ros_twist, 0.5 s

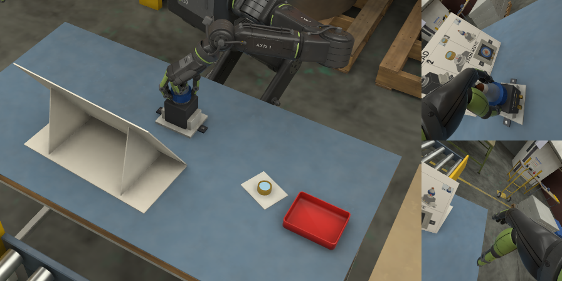R 581 -178 1192, 0 0 -100, 100 0 0, 96, tips 15 -12 123, 21 106 124, 4 106 125, -13 107 122, -28 104 102. L 392 245 976, 0 0 -100, -81 59 0, 51, tips 15 -13 124, 24 -80 125, 6 -78 125, -10 -43 56, -22 -42 51. Base. Camera 1202 1122 2069, -50 -46 -73, -70 71 2

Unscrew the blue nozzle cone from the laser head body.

right_twist: {linear: {x: 0.000, y: 0.000, z: 0.000}, angular: {x: 0.00, y: 0.00, z: 0.00}}
right_gripper: {position: 0.096}
right_thumb: {thumb_x: 0.000, thumb_y: 0.000, thumb_z: 0.000}
right_index: {index_x: 0.000, index_y: 0.000, index_z: 0.000}
right_middle: {middle_x: 0.000, middle_y: 0.000, middle_z: 0.000}
right_ring: {ring_x: 0.000, ring_y: 0.000, ring_z: 0.000}
right_little: {little_x: 0.000, little_y: 0.000, little_z: 0.000}
left_twist: {linear: {x: -0.006, y: 0.003, z: 0.000}, angular: {x: -0.01, y: 0.01, z: 1.82}}
left_gripper: {position: 0.036}
left_thumb: {thumb_x: 0.000, thumb_y: 0.000, thumb_z: 0.000}
left_index: {index_x: 0.000, index_y: 0.000, index_z: 0.000}
left_middle: {middle_x: 0.000, middle_y: 0.000, middle_z: 0.000}
left_ring: {ring_x: 0.000, ring_y: 0.000, ring_z: 0.000}
left_little: {little_x: 0.000, little_y: 0.000, little_z: 0.000}
cmd_vel: {linear: {x: 0.000, y: 0.000}, angular: {z: 0.000}}
